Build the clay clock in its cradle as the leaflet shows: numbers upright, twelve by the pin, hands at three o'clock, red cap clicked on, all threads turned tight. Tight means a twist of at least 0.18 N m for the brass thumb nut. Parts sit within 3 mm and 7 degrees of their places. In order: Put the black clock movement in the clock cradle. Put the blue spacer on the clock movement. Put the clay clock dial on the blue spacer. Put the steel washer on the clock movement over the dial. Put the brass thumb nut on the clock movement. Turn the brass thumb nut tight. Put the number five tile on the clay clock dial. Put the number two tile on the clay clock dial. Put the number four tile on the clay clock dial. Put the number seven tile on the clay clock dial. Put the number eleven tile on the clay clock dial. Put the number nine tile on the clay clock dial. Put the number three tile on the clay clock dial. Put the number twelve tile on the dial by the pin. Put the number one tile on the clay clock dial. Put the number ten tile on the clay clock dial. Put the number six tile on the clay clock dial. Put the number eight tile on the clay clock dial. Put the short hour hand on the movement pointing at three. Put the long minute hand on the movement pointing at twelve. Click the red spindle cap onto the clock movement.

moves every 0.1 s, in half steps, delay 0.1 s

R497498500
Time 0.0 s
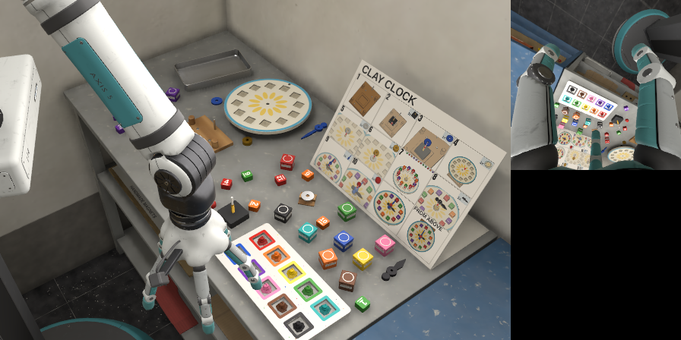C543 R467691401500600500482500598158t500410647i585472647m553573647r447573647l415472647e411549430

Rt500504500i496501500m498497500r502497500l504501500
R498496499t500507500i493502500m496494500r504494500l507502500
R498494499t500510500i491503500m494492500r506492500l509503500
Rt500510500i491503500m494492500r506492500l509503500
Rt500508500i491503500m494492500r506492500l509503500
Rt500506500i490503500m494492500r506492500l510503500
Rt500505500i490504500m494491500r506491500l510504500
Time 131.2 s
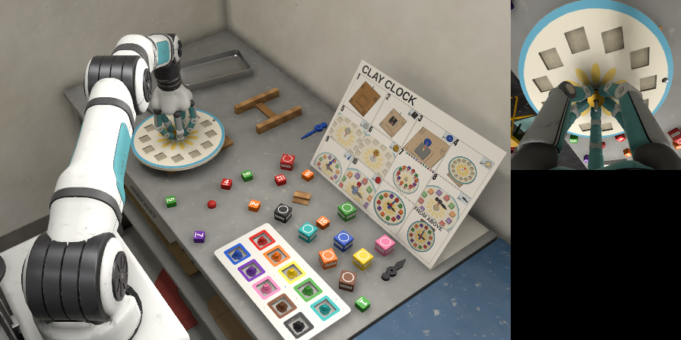C543 R438745560500600499575500434022t500481647i519494647m511515647r489516647l482495646e434642467

R498498496503600500500t500499499i500500499m500500499r499500499l499499499
R498498496500562500500i500500499m500500499r499501499
R500498497500516500500t500496500i503499499m501503499r498503500l496498500
R500498497500460500500t500495500i504499499m502505499r497504500l495498500
R500496497500416500500t500497500m502505499l496498500
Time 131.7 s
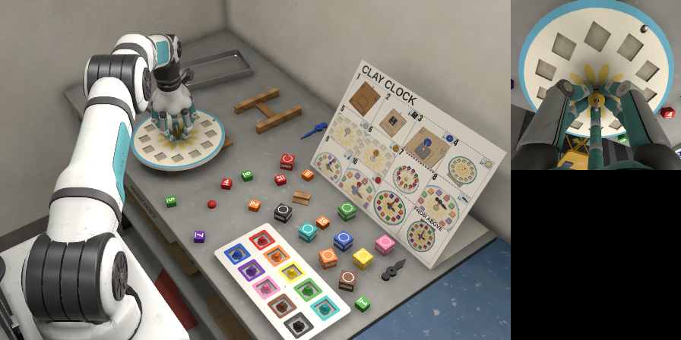C543 R438745560500600500519500402027t500478646i522493647m514517647r487517646l480494646e433641466

R500496497500396500500i501499500m501502500r499502500
R500496497500394500500
R500498497500394500500
R500498497500392500500
R500496497500392500500
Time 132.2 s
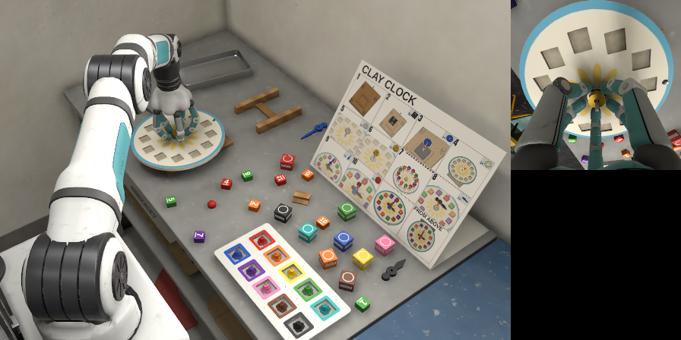C543 R438745561500600500588500452034t500475646i524492646m515521646r485520646l476492646e433641466

R500496497500392500500
R500496497500394500500
R498498496500394500500
R500498497500392500500
R500498497500392500500
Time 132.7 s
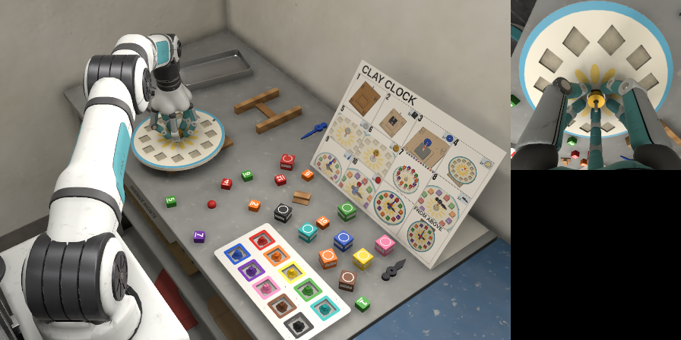C543 R438745561500600500588500548034t500475646i524492646m515521646r485520646l476492646e433641466

R501496496500394500500
R499496494500394500500
R500496497500392500500
R500498497500392500500
R500498497500394500500
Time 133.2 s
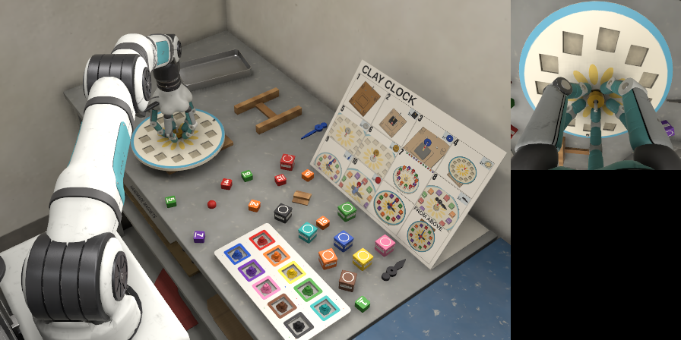C543 R438745560500600500508500600034t500475646i524492646m515521646r485520646l476492646e433641466

R500498497500394500500
R500496497500392500500
R498496496500392500500
R498496496500394500500
R500498497500394500500
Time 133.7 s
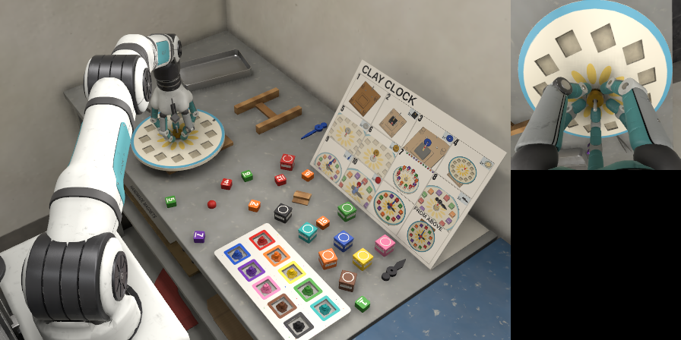C543 R438745560500600500421500561034t500475646i524492646m515521646r485520646l476492646e434641466

R500498497500392500500
R500498497500392500500
R500496497500394500500
R500496497502394501500
R500498497502392501500
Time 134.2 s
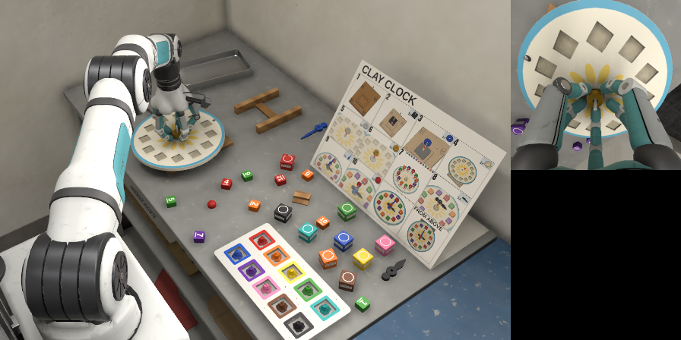C543 R438745560500600499405500467034t500475646i524492646m515521646r485520646l476492646e433642467

R500498497501392498500t500504500i497501500m498497500r502497500l503501500
R500498497501394498500t500505500i496502500m497496500r503496500
R498496496500422500500t500505500i496502500r503496500l504501500
R499496494500464500500t500505500i496502500m497496500r503496500l504501500
R500496497500490500500t500500499i500499500m497496500r503496500
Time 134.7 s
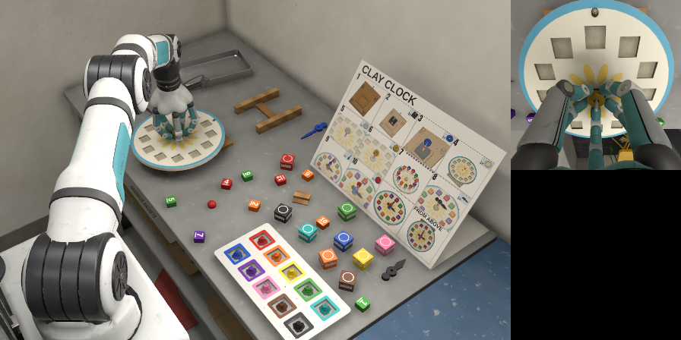C543 R438745561500600500468500405026t500479647i521493647m513517647r488517647l479493646e433642467

Ri500499500m497496500r501500500l504501501
Rt500500499m500500499l504501500
R500498497i498500499m499498499r502498499l501500500
R500498497502528501500t500506498i491503496m494492495r506491495l506502496
R500498497502570501500t500510495i485505492m489486491r510486491l513504492
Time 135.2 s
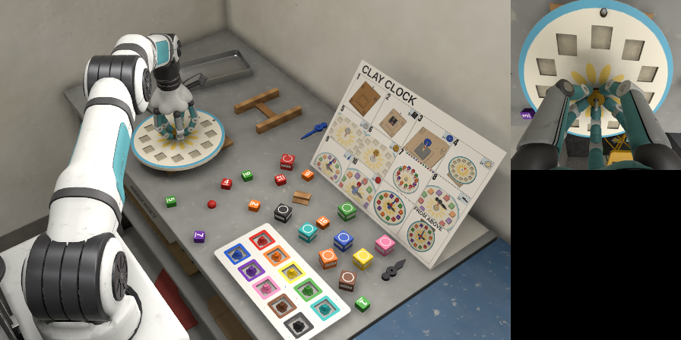C543 R438745561500600500472500404025t500479646i521493647m512516647r488516647l482494647e433642467

R500498497500598500500t500513494i482507490m487484489r512484489l517505490
R500496497500606500500t500512494
R500496497500608500500
R501496496500608500500
R499496494500608500500
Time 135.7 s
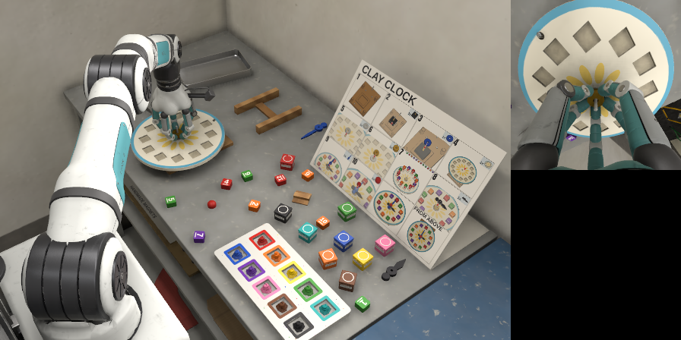C543 R438745561500600500410500455020t500480646i519493646m511514646r489514646l483495646e434641466

R498496496500608500500
R498496496500608500500
R498496496500606500500
R498496496500606500500i484508491m487486490l517503490
R498496496500608500500
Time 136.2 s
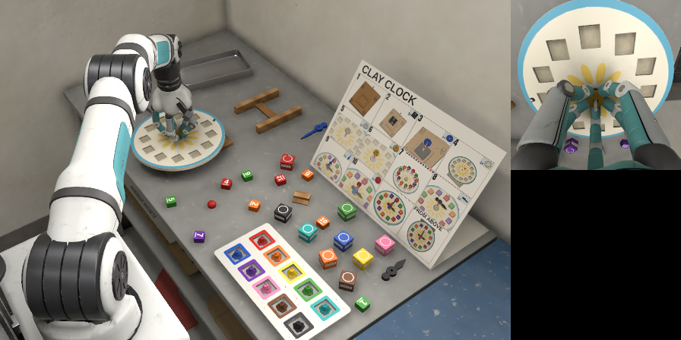C543 R438745561500600500414500551020t500480646i519493646m511514646r489514646l483495646e434641466

R498498496500608500500
R497498495500606500500
R497496495500606500500
R497498495500608500500
R497498495500608500500
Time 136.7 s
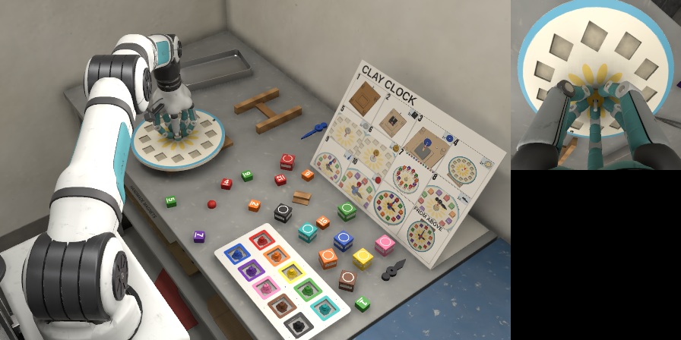C543 R439745561501600500495500600020t500480646i519494646m510514647r489514647l483494646e433641466

R497498495502608501500
R497498495502606501500
R495498496499606502500
R495498496499608502500r514486489
R495498496500608500500
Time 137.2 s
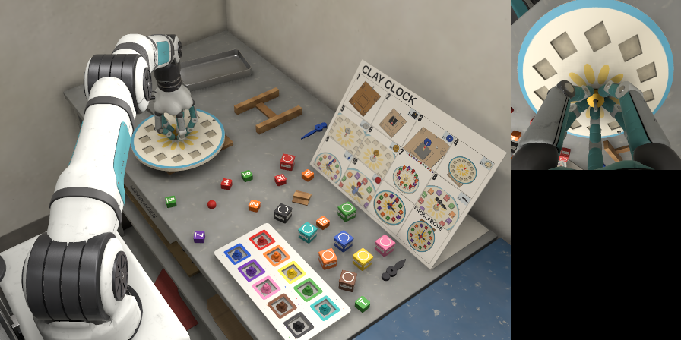C543 R439745561500600500581500559021t500481646i519494646m510515647r488514647l483494646e434642467

R495498496500608500500
R495498496502606501500
R497498498502606501500
R497498498500608500500t500506497i491504496m493491495r508492495l510502495
R497498498500608500500t500501500i499500500m499499500r501499500l501500500
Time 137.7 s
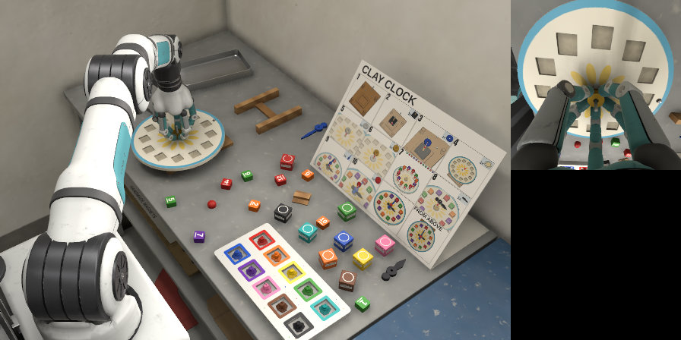C543 R439745560500600500594500465021t500481646i519494646m510515647r489514647l483495646e434641466

R497498498500608500500t500499500i500500499m500501500r499500500l499500500
R497498498502606501500i500500499r499500499
R498498496500594500500t500499499i500500499m500501499r499500499l500499499
R498498496500554500500i501500500r499501500l499499500
R500498497500506500500t500496500i503500500m501503499r498503500l497498500
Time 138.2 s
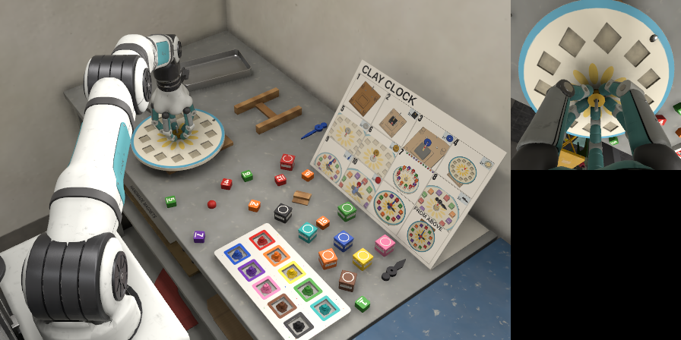C543 R438745560500600500525500403025t500479646i521493646m513516648r488515647l481495646e433642467

R500498497500450500500i503500500l496498500
R500498497500410500500t500499500l498499500
R500496497502394501500i500499500m502503500r498503500l498499500
R500496497502394501500t500500501m501502500r499502500
R501496496500394500500m501501500
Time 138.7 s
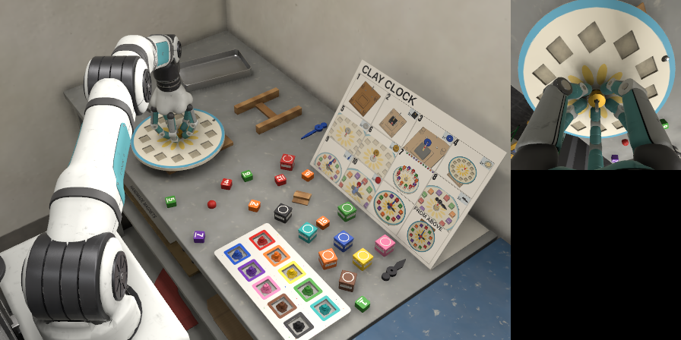C543 R438745561500600500566500425031t500476646i524493646m514519647r486518647l478493646e433642467

R500498497500392500500r500501500
R500498497500392500500t500499500
R500498497500394500500
R498496496500394500500
R498496496500392500500
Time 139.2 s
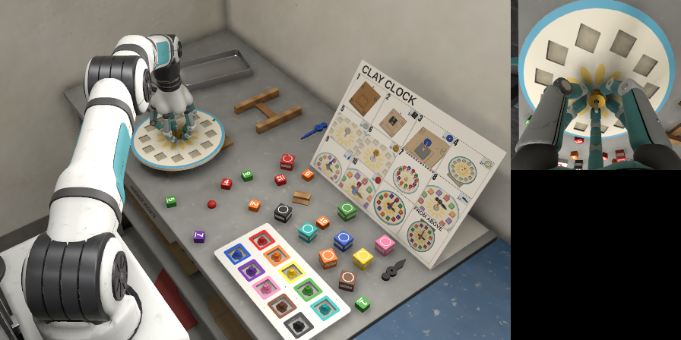C543 R438745561500600500599500514034t500475647i523492646m515520647r485520647l477492646e434642467

R500496497502392501500
R500498497500394500500
R501498496500394500500
R500498497500392500500
R500496497500392500500
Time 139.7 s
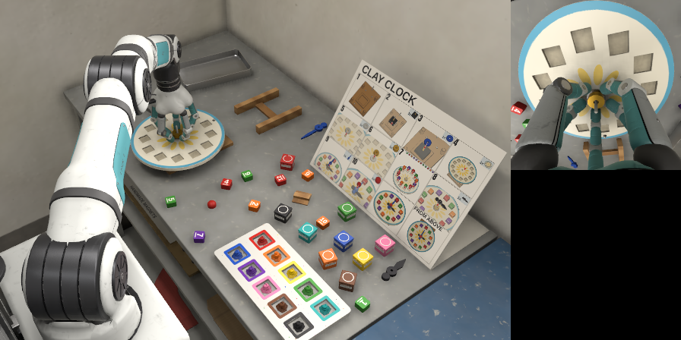C543 R438745560500600500543500590034t500475647i523492646m515520647r485520647l477492646e433642467

R500496497500392500500
R500496497500394500500
R500498497500394500500
R498498496500392500500
R498498496500392500500
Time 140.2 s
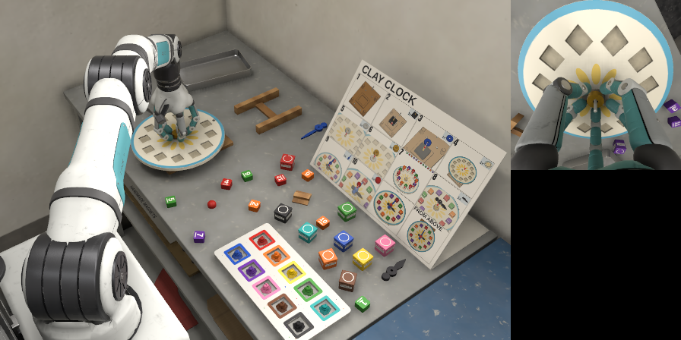C543 R438745561500600500448500585034t500475647i523492646m515520647r485520647l477492646e434642467

R500496497500394500500
R500496497500394500500
R500498497502392501500
R500498497502392501500
R501496496500394500500
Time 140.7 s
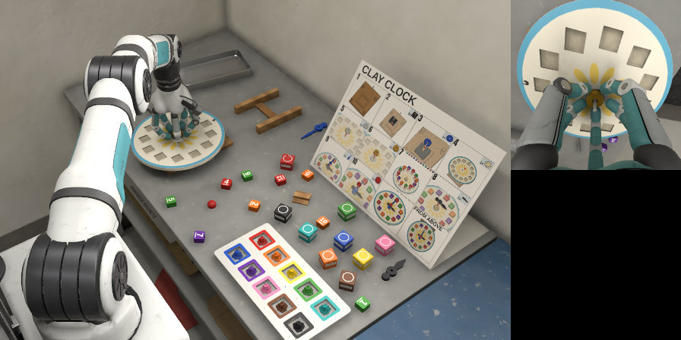C543 R438745561500600500400500502034t500475647i523492646m515520647r485520647l477492646e434642467

R501496496501394498500
R500498497501392498500t500502500i499501500m499499500r501499500
R498498496500392500500t500505500i496502500m497496500r503496500l504501500
R498498496500396500500t500505500i496502500
R500496497500430500500t500505500i495502500m497496500r503496500
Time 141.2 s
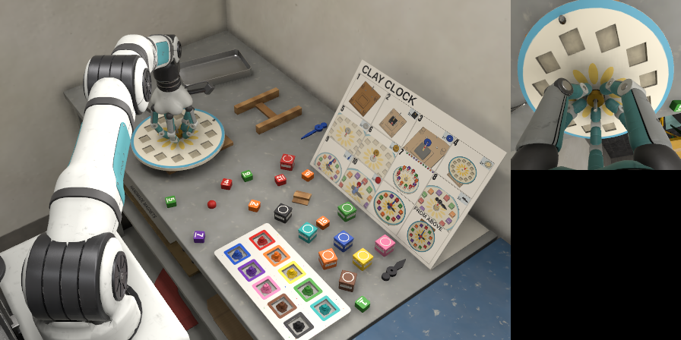C543 R438745560500600500443500418031t500477647i522493647m514519647r486519647l477493646e433642467

R500496497500470500500t500500499i499500500m497496500r503496500l504501501
Ri500499500m497496500r504495500
Rt500500499m500499499r501500499l502501500
R500498497500504500500t500507498i491502496m496495496r504495496l505502496
R500498497500536500500t500512495i484505492m492490492r508489492l512504492
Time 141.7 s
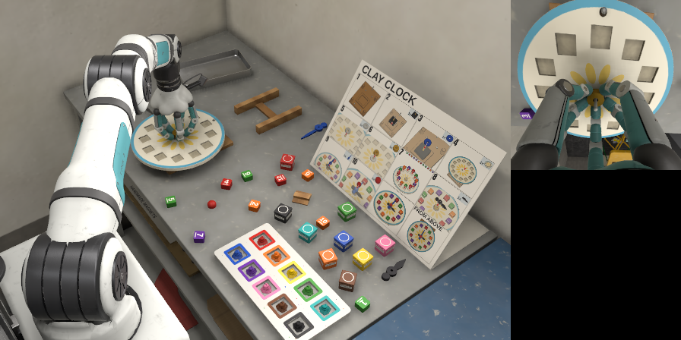C543 R438745560500600500473500404024t500478647i521493647m511515647r489515648l481493648e433642467

R500498497500576500500t500515493i480507488m488485489r511484489l517506489
R498496496500598500500i481507489l516504490
R498496496501604498500m489486490l516503491
R498496496501604498500
R500496497500604500500
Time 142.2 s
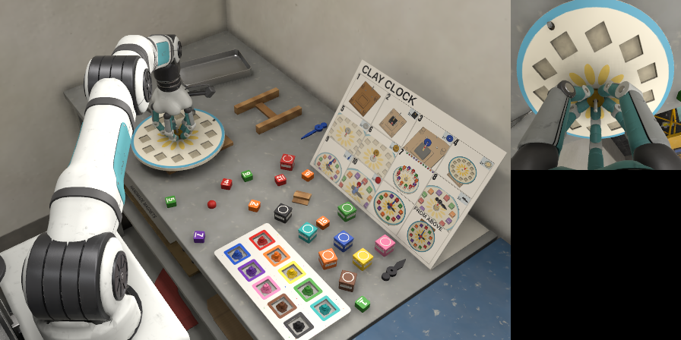C543 R438746561500600500420500441021t500481646i519494646m511514646r489514646l482495646e433642467

R500496497502604501500
R499496494500604500500
R499496494500604500500
R498496496500604500500
R498496496500604500500m489487491l517502491
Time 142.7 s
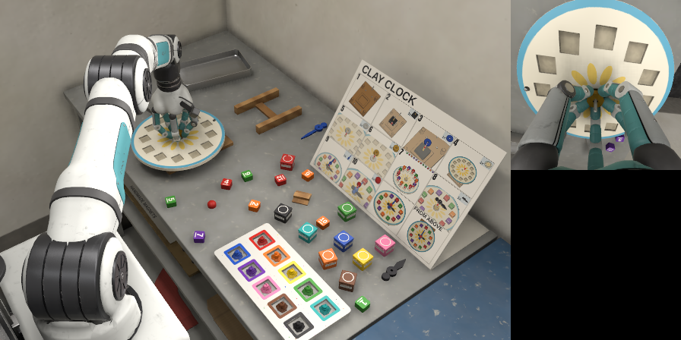C543 R438746561500600500405500532021t500481646i519494646m510514646r489514646l482495646e433642467

R498498496500604500500
R499498494500604500500
R499498494500604500500
R498498496500604500500
R497498495500604500500i483507490r512486490l517501491
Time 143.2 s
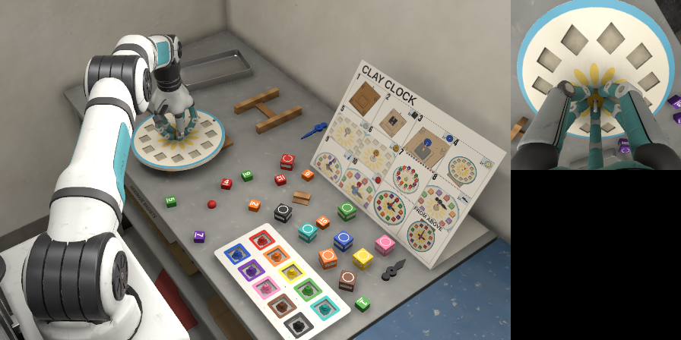C543 R439746561500600500472500596021t500481646i519494646m510514646r489514646l482495646e433642467

R497496495500604500500
R497496495502604501500
R497498495502604501500
R497496495500602500500
R495498496499570502500t500512494i482508490r511484489l518498491
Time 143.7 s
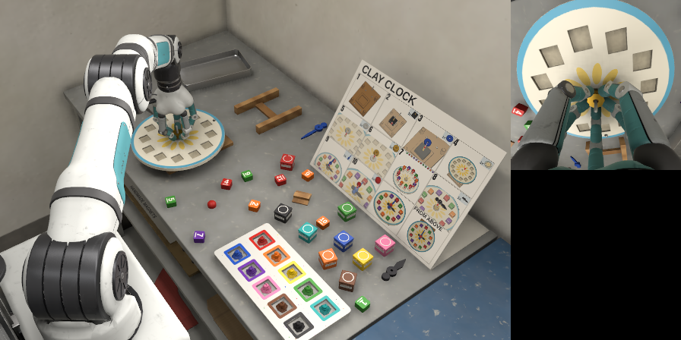C543 R439746561500600500562499578021t500481646i519494646m511514646r490515647l482496646e434641466

R497496498500530500500
Rm486487490r509483490
hold
hold
R497496495500538500500i483509489r509483489l518496490
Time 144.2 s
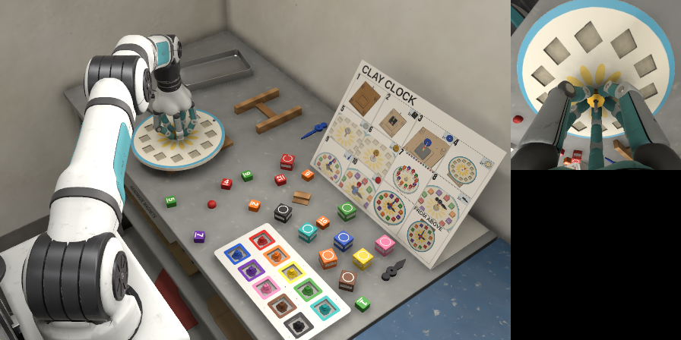C543 R439746561501600500584499555021t500481646i519494647m512514646r491516647l482496646e433642467

R497496495502570501500
R497496495500554500500
R495496496500522500500i483510489m485488490r508483490l519495491
Rm483489490r507483490
hold
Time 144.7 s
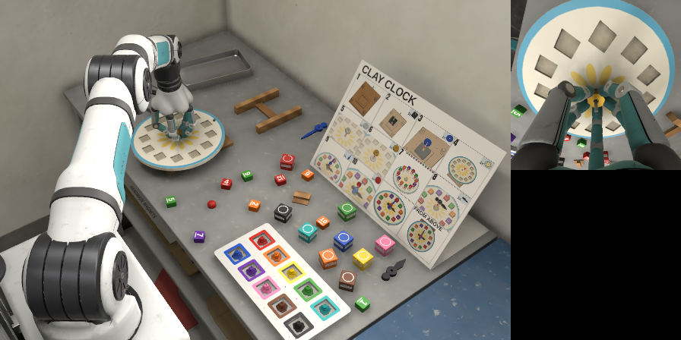C543 R439746561501600500597499524021t500481646i519494646m513513646r492516646l482496646e433642467

Ri483510489m483489489r506482490l519494490
hold
hold
R500496497m483490489l519493490
hold
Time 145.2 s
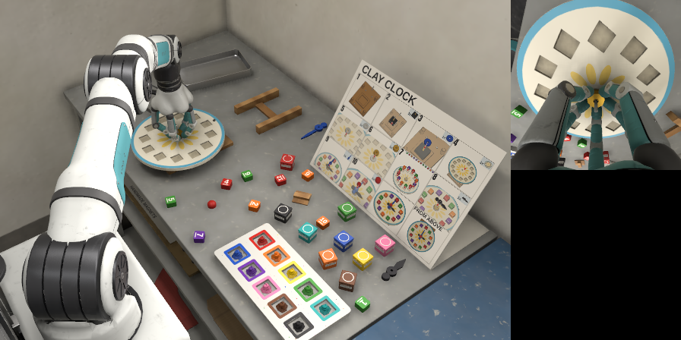C543 R439746561501600500597499524020t500481646i519496646m512514646r491515646l482496646e433642467

hold
hold
R500496497500500500500
Rt501512493i483507490m483490489r507483490
hold
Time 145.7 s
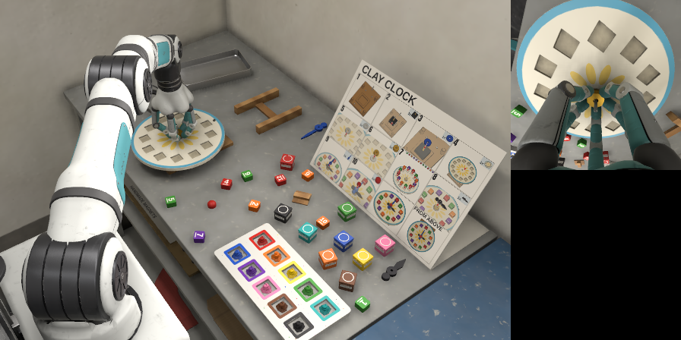C543 R439746561500600500597500524020t500481646i519496646m511514646r490515646l482495646e434642467

hold
R500496497500500500500
Rt501513493i483505490m482491490
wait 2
Rt501511495i485505492m486492492r506486492l517496492
Rt500505498i494502497m494497497r503494497l507499497
Rt500500499i501500500m501500500r500501500l499500500
Rt500499500m500501500
Rm500501500r499500500
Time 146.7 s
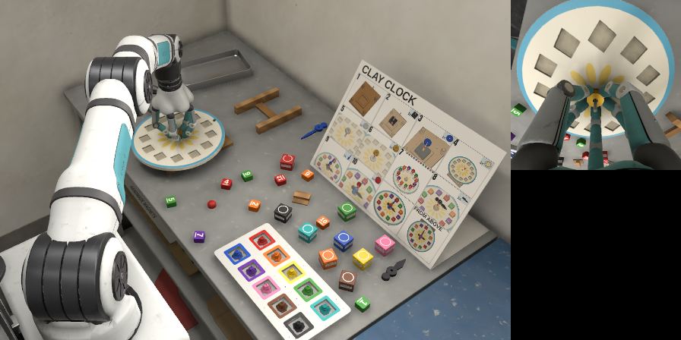C543 R439745561500600499597500525023t500479647i520495647m512514647r489515647l481495646e434643467

Rt500499500i500500499r499500500l500499500
Rt500498499i502499499m500502499r499501499l498498499
Rt500496499i504499499m501503499r498503499l497498499
Rt500498500i503499500r498502500
Rm502503500r498503500l498499500
Ri500499501m502503501l499500501
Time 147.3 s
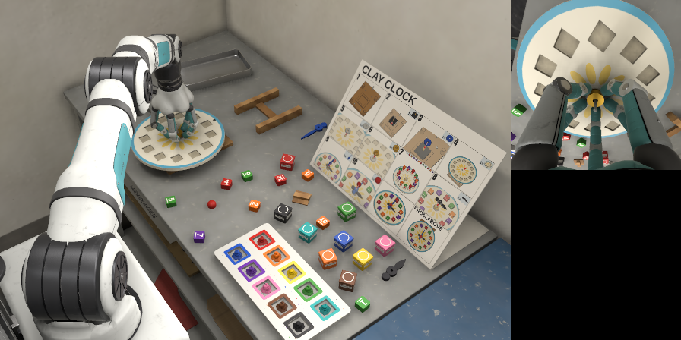C543 R439745561500600499597500524030t500475646i523494646m513517646r487518646l478493645e434643467

Ri500498501r499502500
hold
hold
R497476495502502501500t500497500i503499500m502503500r498503500l497499500
R494454488
R495444465t500497500
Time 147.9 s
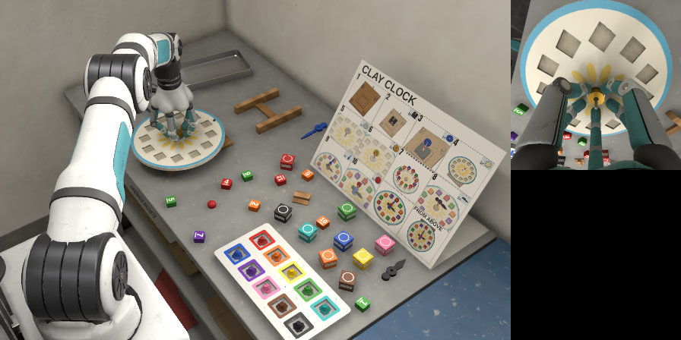C543 R439743560500600500597500524036t500474646i525492647m516521646r485521646l476492646e434641466

R497450436
R499466415
R497484401500498500500
R496496389
R496498379498498499500
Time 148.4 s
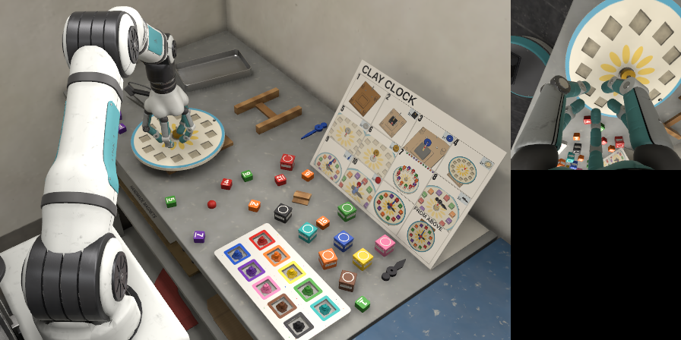C543 R438734541500600501597500524040t500472647i526492647m517522647r484523646l474492646e433616457

R498500378
R497500385497498500500
R499510405
R498530432499498502500
R498544458
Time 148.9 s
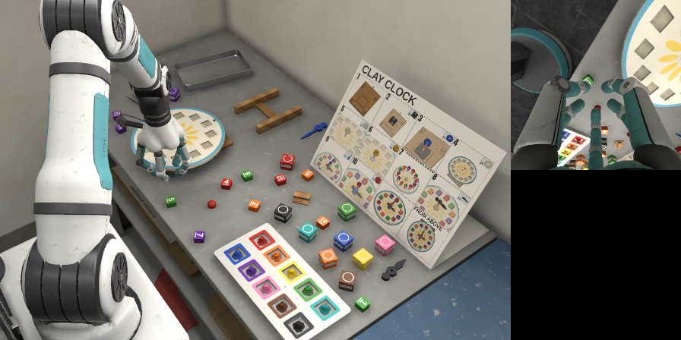C543 R437736513500600500597500526040t500472647i526492647m517523647r484523646l474492646e433598444

R499542482
R501530493
R500514497
hold
hold
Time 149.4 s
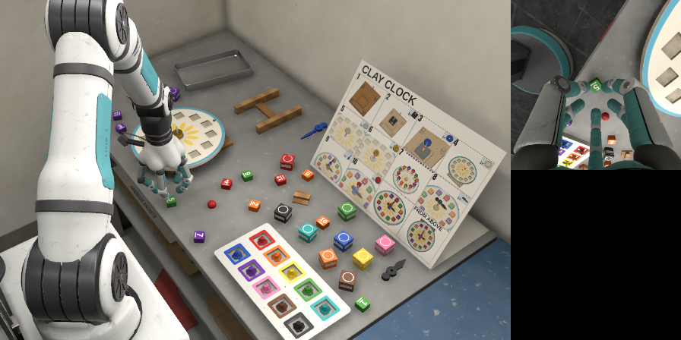C543 R437745509500600500597500526040t500472647i526492647m517523646r484523646l474492646e433601446

hold
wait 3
R501512498t500503500i498501500m498498500r501498500l502501500
R501528498501500498500t500503499i496501499m497497499r502497499l504501499
R501538498t500501500i499500500m499499500r500499500l501500500
R500538500t500501499i497501499m499498499r501498499l502500499
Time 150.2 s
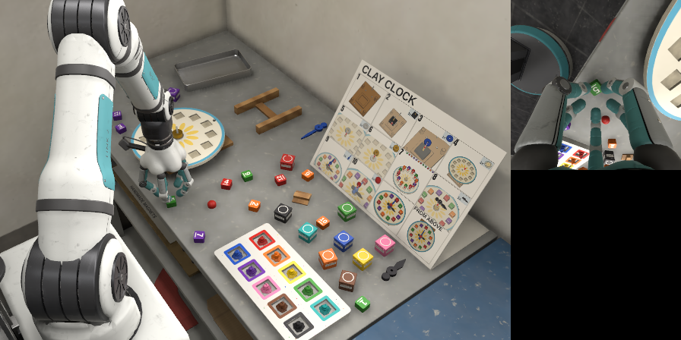C543 R437749509500600500596500526035t500474646i524492646m515521646r485521646l476492646e434603448

R500532497500500500500t500505498i493502497m496494497r504494497l507502497
R500524497t500502501i499500501m499499501r501499501l501501501
R500512497t500502501i498501501m499498501r501499501l501501501
R500504497t500502502i498501502m499499502r501499502l501500502
R500500497t500504500i496501500m498497500r502497500l503501500
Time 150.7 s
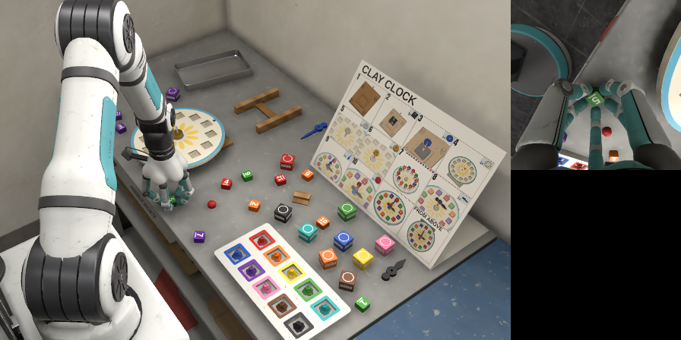C543 R437756509500600500596500526029t500477646i521493647m513518646r486518646l478493646e434608452

R500500497t500505500i495502500m497496500r503497500l504501500
Rt500501500i494502500m500499500r503496500l504501500
Rt500502499i497501499m498498499r502498499l502501499
Rt500507497i492502495m495493496r505493496l507502496
Rt500511494i487504491m491488492r508489492l513504492
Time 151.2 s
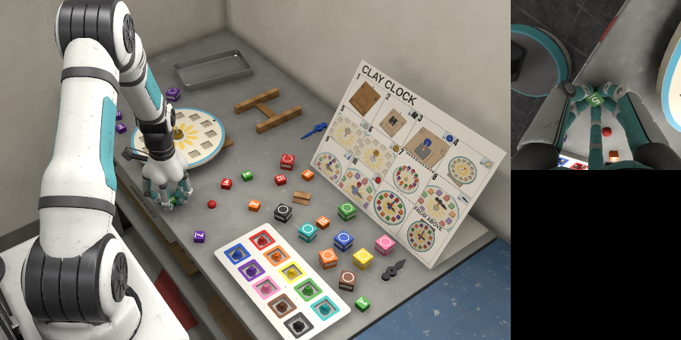C543 R437756509500600500596500526025t500480647i518494648m512517647r488517647l481494647e434608452

Ri487504492m492489493r507489493l512504493
Rm494489493
hold
Rm494488494
R498494499
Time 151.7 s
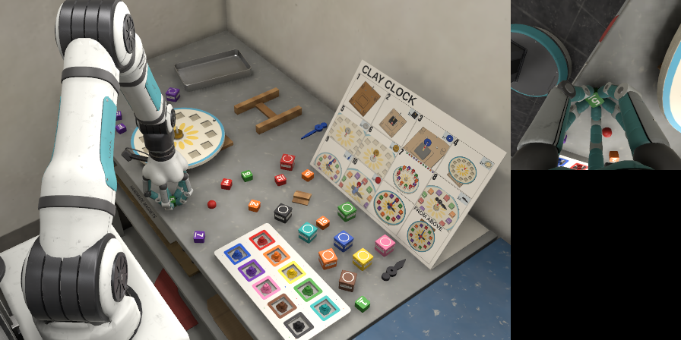C543 R437756509500600500596500526022t500481646i517495646m510516646r489516646l482494646e434608452

R498480499t500510495i487503493m494488493r506488493l513503493
R499462502i486503492m494487493
R496442512500496500500t500511494l513504493
R492430529502490501500
R485440557500482503500
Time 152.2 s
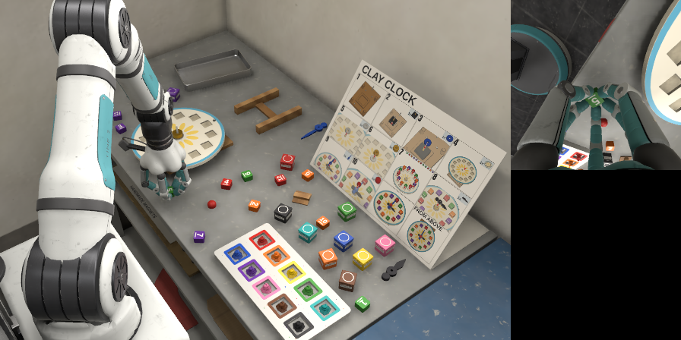C543 R437747512500600500596500528022t500481646i517495646m510515646r489515646l482494646e433604449

R478458579500478503500
R476480585500476503500
R476494581502476504500
R481502569502478504500
R485504557503482502500m495487493r505487493
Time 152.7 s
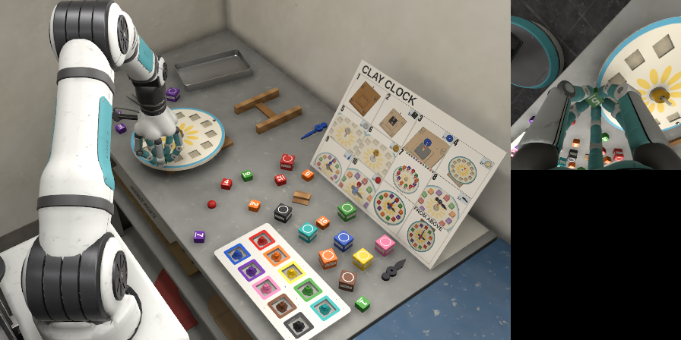C543 R431740532497600500588503547022t500481646i517495646m510515646r489515646l482494646e431610453

R489510543503488502500
R490514528502492501500
R496508512
R499500502503498500500
hold
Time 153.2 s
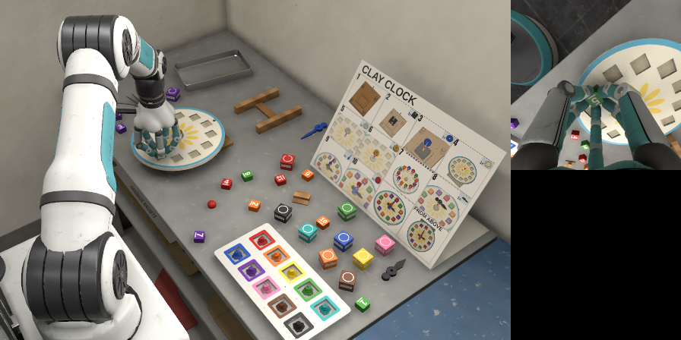C543 R429743541496600501584503555022t500480646i517495646m510515646r489515646l482494646e430619459

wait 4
Rm496486493r504487493
hold
hold
R498504499498500496500
R497510500497502490500
R497510500
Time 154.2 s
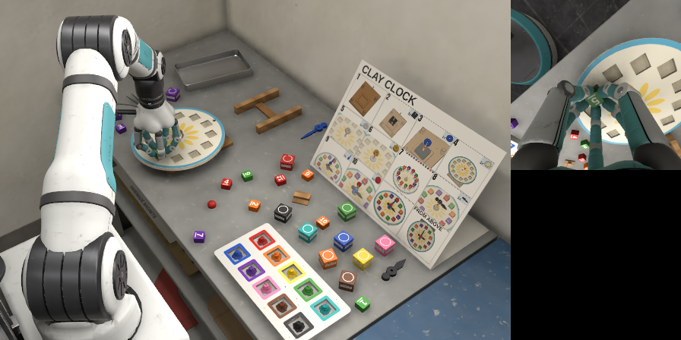C543 R429743541498600501584501555022t500480646i517494646m511515646r489515646l482494646e430619459

R498506499500500497500
R500504497
R500504497
hold
hold
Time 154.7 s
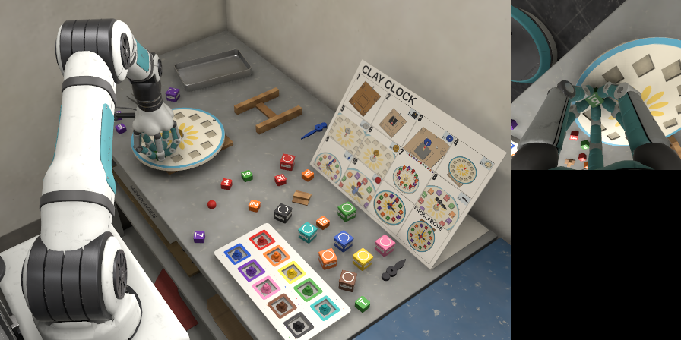C543 R429746542500600500584500555022t500480646i517494646m511515646r489515646l482494646e429621460

hold
hold
Rm497487493l514503492
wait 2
Rt500506497i493502496m498493497r502494497l507502496
R500496497t500501500i499500500m500500501r500500501l500501500
Rt500499500i501500500m500501500r500501500l499500500
